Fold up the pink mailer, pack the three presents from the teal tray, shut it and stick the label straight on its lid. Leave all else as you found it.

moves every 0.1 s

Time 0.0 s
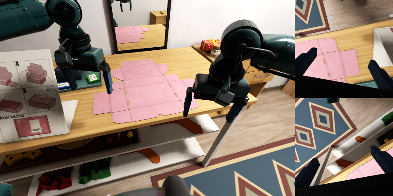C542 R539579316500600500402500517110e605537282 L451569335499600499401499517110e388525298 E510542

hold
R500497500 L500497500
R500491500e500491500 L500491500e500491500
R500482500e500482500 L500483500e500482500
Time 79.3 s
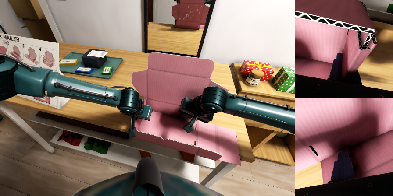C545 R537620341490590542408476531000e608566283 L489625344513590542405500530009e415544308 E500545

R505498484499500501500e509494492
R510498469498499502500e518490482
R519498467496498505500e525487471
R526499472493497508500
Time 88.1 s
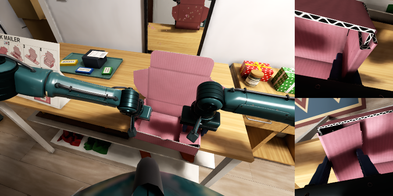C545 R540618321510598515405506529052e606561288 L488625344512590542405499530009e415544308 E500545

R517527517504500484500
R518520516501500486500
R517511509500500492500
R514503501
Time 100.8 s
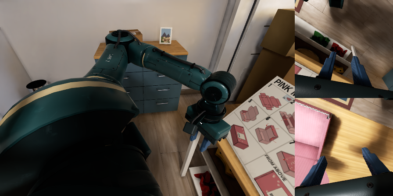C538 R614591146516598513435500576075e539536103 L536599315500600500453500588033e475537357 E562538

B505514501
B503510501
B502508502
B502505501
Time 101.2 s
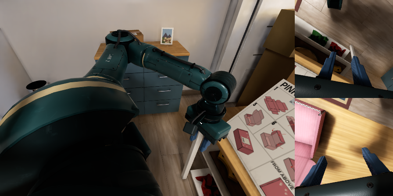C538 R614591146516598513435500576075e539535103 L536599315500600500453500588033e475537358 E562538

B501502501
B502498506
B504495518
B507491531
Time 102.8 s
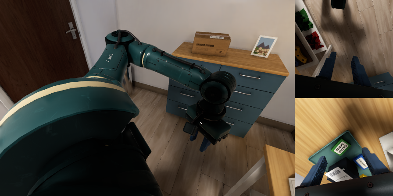C539 R614591146516598513435500576075e536535103 L536600315500600500453500588033e476537359 E562538

B507492530
B504496517
hold
hold
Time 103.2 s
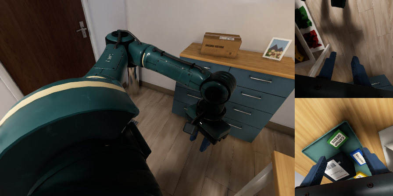C539 R614591146516598513435500576075e539535104 L536599315500600500453500588033e475537358 E562538

hold
hold
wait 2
E497500
E483501
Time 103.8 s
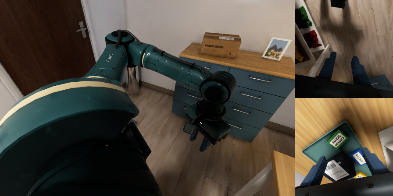C538 R614591146516598513435500576075e539535104 L536599315500600500452500588033e475537358 E562538

E460501
E432502
E404503
E378505
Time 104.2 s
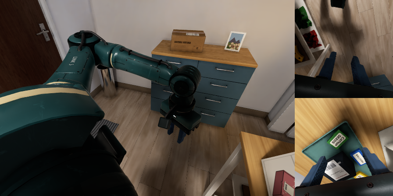C539 R631591178512598517419500558075e568535118 L513599322500600500432500574033e444536349 E548538

E357505
E342506
E333506
E331506
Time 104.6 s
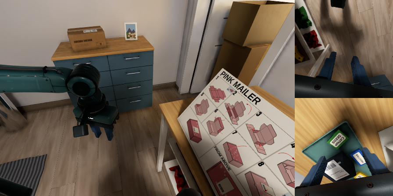C540 R633590271499598521400500496075e621535186 L452599313500600500401500517033e380536292 E510540

E335506
E345506
E361505
E382504
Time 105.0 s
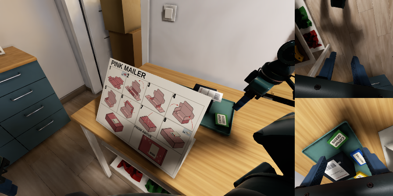C542 R574590349486598516426500433075e619534275 L408598265500600500414500450033e367535203 E470541

E408503
E438502
hold
hold
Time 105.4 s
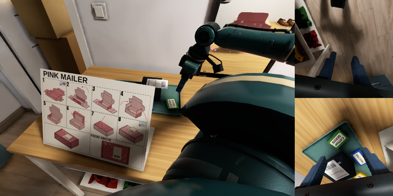C542 R531589368482598510452500412075e597534313 L401598235500600500435500424033e382535162 E451542

hold
hold
hold
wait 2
R477502511500494500500
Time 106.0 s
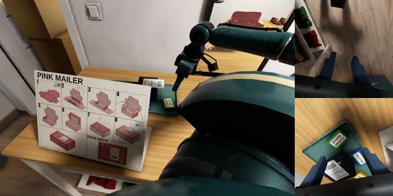C542 R528589369482598510453500412075e596534315 L401598233500600500436500423033e383535161 E450542

R454504521500488500500
R444506525500485500500
R445505525500485500500
R447505524500486500500
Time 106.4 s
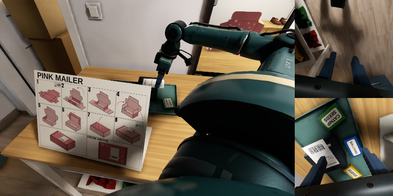C542 R506591379480598505473500404075e580539334 L401598233500600500436500423033e383535161 E450542

R447507523501486500500
R448509522501486501500
R450511522500487501500e452510524
R452514521501487500500
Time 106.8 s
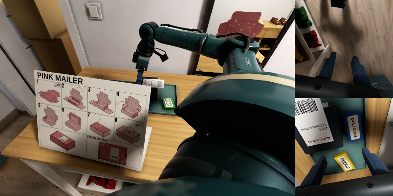C542 R484596388479598500493499400075e558545348 L401598233500600500436500423033e383535161 E450542

R452514521501487500500
R453516520501487500500
R457515518501488501500
R474509511501493501500
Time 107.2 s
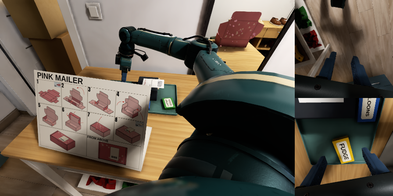C542 R463602397479598497513499401075e535549353 L401598233500600500436500423033e383535161 E450542

R491503505501498500500
R500499502
hold
hold
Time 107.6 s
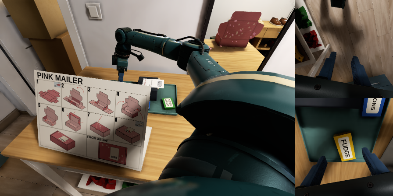C542 R461603398480598497515500401075e531549353 L401598233500600500436500423033e383535161 E450542

hold
R501499501
hold
hold
hold
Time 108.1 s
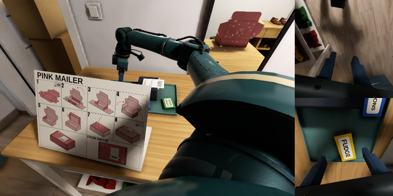C542 R461602398479598497515500401075e532549353 L401598233500600500436500423033e383535161 E450542

R494521499
R487541498
R486544498
R490537499
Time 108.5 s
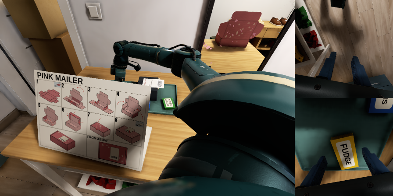C542 R457618397480598497515500401075e527555352 L401598233500600500436500423033e383535160 E450542

R493531499e489510497
R494526499e489507498
R496515500
hold
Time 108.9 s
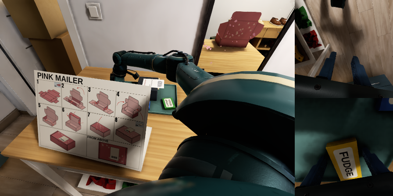C542 R455627397480598497515500401075e522559351 L401598233500600500436500423033e383535161 E450542

hold
R501500500500501500485
R500500500
hold
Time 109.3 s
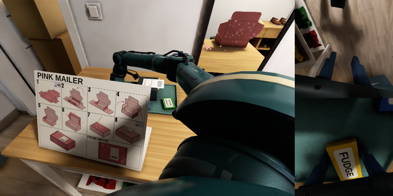C542 R455627397480598497514500401062e522559351 L401598233500600500436500423033e383535161 E450542

hold
R500500500500499500485
hold
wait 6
R500500499
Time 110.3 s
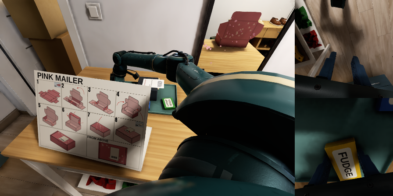C542 R455627397480598497515500401054e522559351 L401598233500600500436500423033e383535161 E450542

hold
hold
hold
R504483501
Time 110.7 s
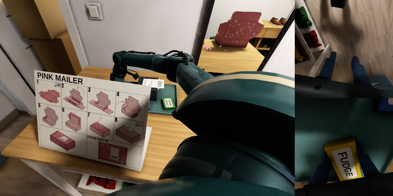C542 R455627397480598497515500401054e522559351 L401598233500600500436500423033e383535161 E450542

R507465501
R509454502
R511451501
R511448502
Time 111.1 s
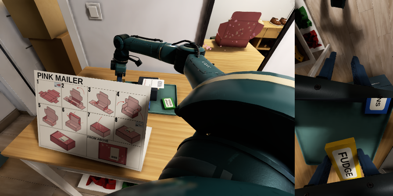C542 R459606397479598497515500401054e529552353 L401598233500600500436500423033e383535161 E450542

R510452501
R506470501
hold
R500500500
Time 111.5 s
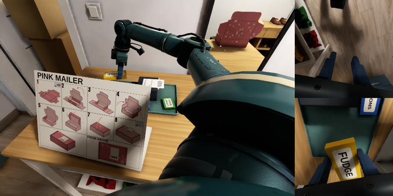C542 R461596398480598497515500401054e531547353 L401598233500600500436500423033e383535161 E450542

hold
B500500499
B501501493
B502503481
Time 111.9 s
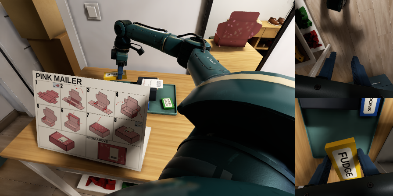C542 R461596398480598497515500401054e531547354 L401598233500600500436500423033e384535160 E450542

B504505467
B506507454
B508508443
B509510435
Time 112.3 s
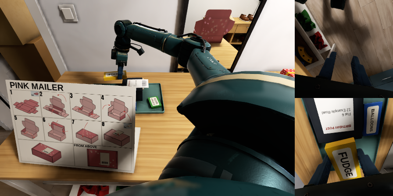C542 R461596398480598497515500401054e529547354 L401598233500600500436500423033e386535158 E450542

B510510431
B510510428
B510510427
B510510429
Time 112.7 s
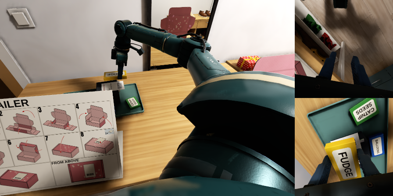C543 R461596398479598497515500401054e529547354 L401598233500600500436500423033e386535158 E450542

B509510435
B508509443
B507507454
B505505465
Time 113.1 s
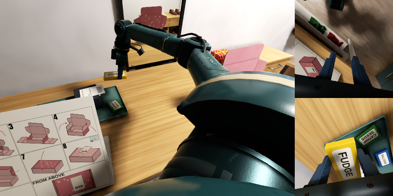C542 R461596398479598497515500401054e530547354 L401598233500600500436500423033e384535159 E450542

B503503477
B501501491
hold
hold
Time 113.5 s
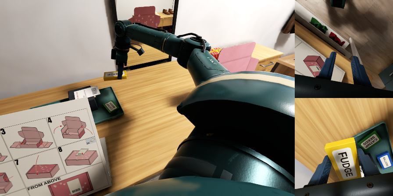C542 R461596398480598497515500401054e532547353 L401598233500600500436500423033e383535161 E450542

hold
hold
R521500485500506500500
R542501469500511500500
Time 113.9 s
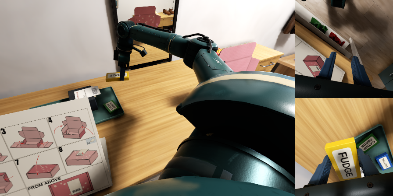C543 R468596393480598499509501400054e537548353 L401598233500600500436500423033e384535160 E450542

R553501462500513501500
R553501461499514500500
R553502460499514500500
R555502460499514500500
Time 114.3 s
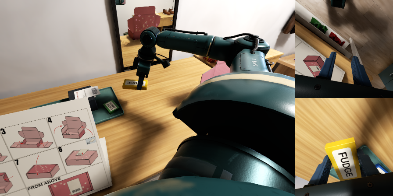C542 R490597377479598504488501401054e566544344 L401598233500600500436500423033e383535160 E450542

R556502461499515500500
R556502462499515500500e552479455
R558502467499514500500
R561502472499514500500
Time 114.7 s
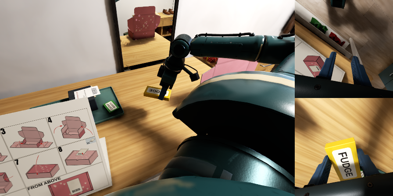C542 R516598362480598508466501406054e589535325 L401598233500600500436500423033e383535161 E450542

R563502475499515500500
R563502478499515500500e529482436
R563502479499514500500e522487435
R563503480499514500500e515489436
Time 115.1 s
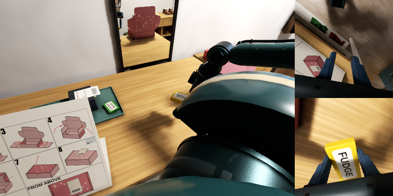C542 R543599352482598511446500416054e602526297 L401598233500600500436500423033e383535161 E450542

R561503481500514499500e509492440
R557502483500513499500e502490449
R543502487499509500500e491464473
R525501494499505501500e478437503
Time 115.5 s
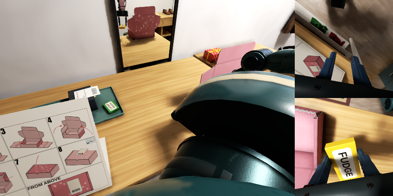C542 R565600346484598513433499426054e603518276 L401598233500600500436500423033e383535161 E450542

R513500501499503500500e468431524
R510501502500503500500e466444529
R510501502501503500500e469460526
R512500502501503499500e479476518
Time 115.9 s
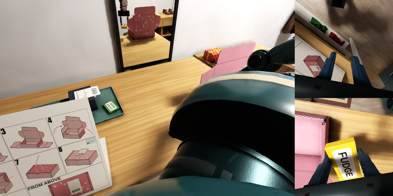C542 R570600346485598514430500429054e589493287 L401598233500600500436500423033e383535161 E450542

R511500502500503499500e490490509
R510500502500503500500e496496504
R510500501e498499501
R510500501500502500500e500501499
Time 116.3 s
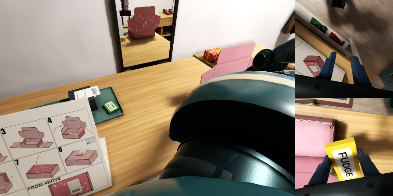C542 R575600347486598515428500431054e586490289 L401598233500600500436500423033e383535161 E450542

R510500501500503500500e502502498
R512500502500503500500e503503498
R527501510500506500500e508509500
R545502520500511500500e513517503
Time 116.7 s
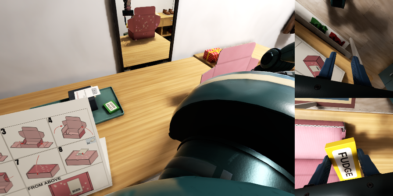C542 R584600351487598516422500437054e588492289 L401598233500600500436500423033e383535161 E450542

R555503527500513500500e515522508
R557503528500513500500e513524512
R557502527500513500500e511524515
R556502526500514499500
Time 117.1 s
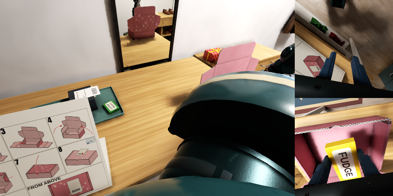C542 R609601362490598518411499454054e594503294 L401598233500600500436500423033e383535161 E450542

R538501518500510499500
R514501507
hold
hold
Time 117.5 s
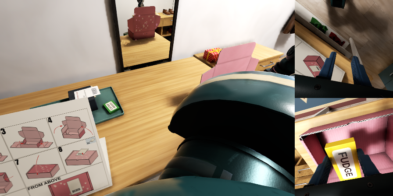C542 R616602366492598519409500460054e596508297 L401598233500600500436500423033e383535161 E450542

hold
R500499501e504505494
Re510514487
Re512518484
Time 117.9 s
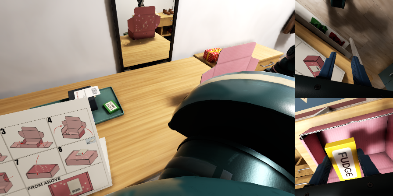C542 R616602366492598519409500459054e598510295 L401598233500600500436500423033e383535161 E450542

Re511519484
Re510521485
Re510524485
R500499500501500500500e509524485
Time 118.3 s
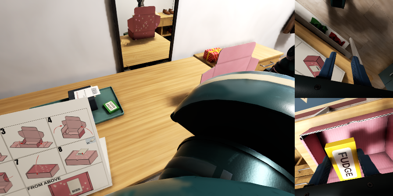C542 R616602366491598519409500460054e603520288 L401598233500600500436500423033e383535161 E450542

Re508526488
Re507529490
R500499500e506532491
Re504531492
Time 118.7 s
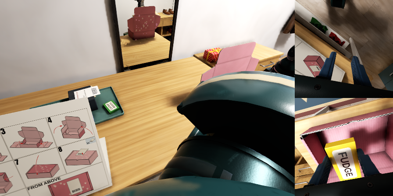C542 R616602366491598519409500460054e606532283 L401598233500600500436500423033e383535161 E450542

R501500500e503530496
Re502520498
hold
hold
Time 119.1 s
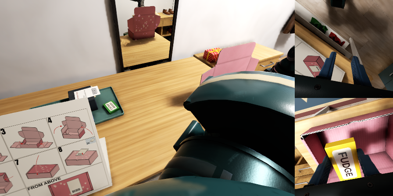C542 R616602365491598519409500460054e606541282 L401598233500600500436500423033e383535161 E450542

hold
hold
R498521505
R497541509
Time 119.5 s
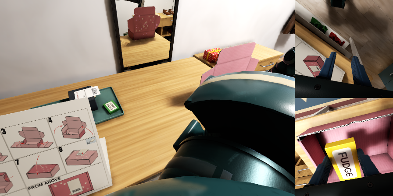C542 R616608367491598519409500460054e606542283 L401598233500600500436500423033e383535161 E450542

R497546509500499499500
R498540507
R498533506
R498527504500500500510
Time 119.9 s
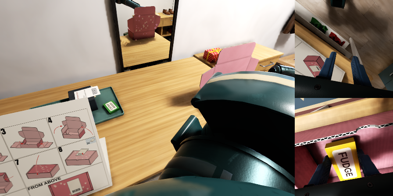C542 R615625370492598519409500459055e605550288 L401598233500600500436500423033e383535161 E450542

R499516502
R500505500500500500507
hold
R500495500
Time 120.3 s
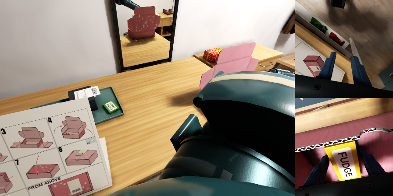C542 R614628370492598519409500459066e605551290 L401598233500600500436500423033e383535161 E450542

R498475499497500499500
R495453498494500497500
R486446495492500496500
R475451490491500496500
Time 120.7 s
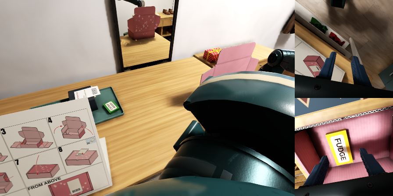C542 R610608369496599510409501459066e605542290 L401598233500600500436500423033e383535161 E450542

R460465483493500497500e501482491
R446479476495500498500
R438490471497500499500
R434496469497500500500
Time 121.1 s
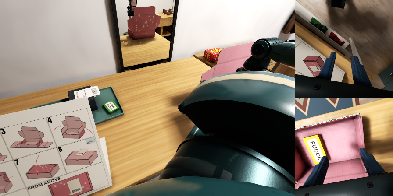C542 R587600358500600504409501459066e606534285 L401598233500600500436500423033e383535161 E450542

R431498474
R430499483e498501516
R429499497499500501500e493505538
R428499509e487505555
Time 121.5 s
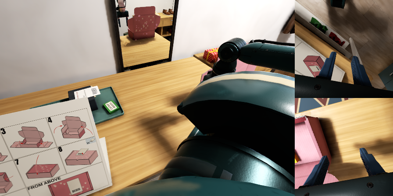C542 R556599354500600502409501459066e604533292 L401598233500600500436500423033e383535161 E450542

R428500516e480506563
R428500519e472511566
R429499519
R428498519
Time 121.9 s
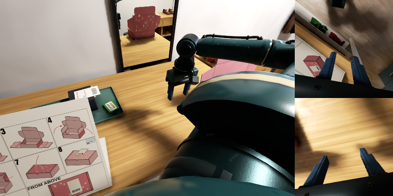C542 R524599362500600502409500459066e592537321 L401598233500600500436500423033e383535161 E450542

R428500517500499500500
R427501516
R427502513501499501500
R427502510501498501500
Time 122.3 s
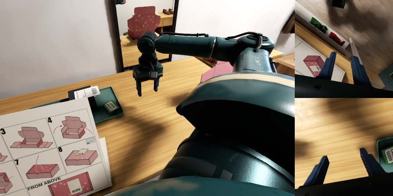C542 R492599368500600502409500458066e568543343 L401598233500600500436500423033e383535161 E450542

R426503508501498501500e434507529
R426503507501498501503
R430503504
R434504497501498501513
